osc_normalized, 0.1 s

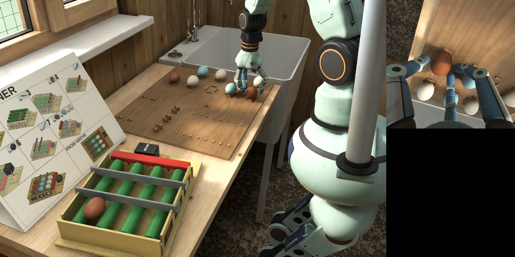R 297 -226 48, 0 0 -100, 100 -1 0, 40, tips 0 -54 146, 13 8 147, -13 8 146. Base. Camera -12 955 650, 34 -77 -55, -91 -41 0

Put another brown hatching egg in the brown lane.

[-0.001, 0.001, -0.003, 0.000, 0.000, 0.000, 0.43, 0.000, 0.000, 0.000, 0.000, 0.000, 0.000, 0.000, 0.000, 0.000, 0.000, 0.000, 0.000]
